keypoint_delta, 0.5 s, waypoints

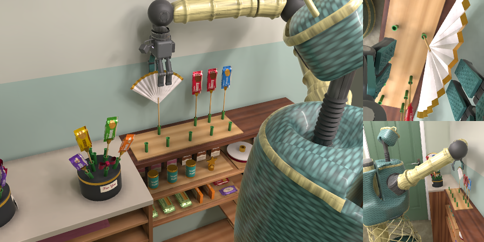R -59 546 1131, -2 100 3, -43 -3 90, 76. Camera 815, 2 54 84, 100 -4 0

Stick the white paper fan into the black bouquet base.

R500499500474499552524503447
